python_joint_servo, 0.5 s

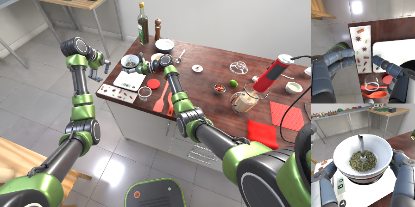R joints -6 37 63 72 -80 27, 788 33 114, 71 61 -34, 65 -76 0, 99, tips 0 -58 145, 12 58 147, -12 58 147. L joints 2 39 85 25 -92 147, 706 193 119, 0 0 -100, 78 -63 0, 34, tips 0 27 129, 12 -25 130, -12 -25 130. Torso joints 633. Base. Head -9 56. Camera 100 -12 697, 55 -8 -83, -15 -99 0
right.servo_j([-0.108, 0.643, 1.105, 1.262, -1.391, 0.469])
right.gripper.move(0.099)
right.move_thumb(0.000, -0.058, 0.145)
right.move_index(0.012, 0.058, 0.147)
right.move_middle(-0.012, 0.058, 0.147)
left.servo_j([0.031, 0.689, 1.483, 0.432, -1.601, 2.570])
left.gripper.move(0.034)
left.move_thumb(0.000, 0.027, 0.129)
left.move_index(0.012, -0.025, 0.130)
left.move_middle(-0.012, -0.025, 0.130)
torso.move(0.633)
base.move(0.000, 0.000, 0.000)
head.move(-0.149, 0.979)

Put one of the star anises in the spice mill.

right.servo_j([-0.108, 0.637, 1.123, 1.260, -1.393, 0.477])
right.gripper.move(0.084)
right.move_thumb(0.000, -0.029, 0.145)
right.move_index(0.012, 0.035, 0.147)
right.move_middle(-0.012, 0.034, 0.147)
left.servo_j([0.031, 0.684, 1.497, 0.433, -1.606, 2.574])
left.move_thumb(0.000, 0.027, 0.130)
left.move_index(0.012, -0.025, 0.131)
left.move_middle(-0.012, -0.025, 0.131)
base.move(-0.014, -0.001, -0.019)
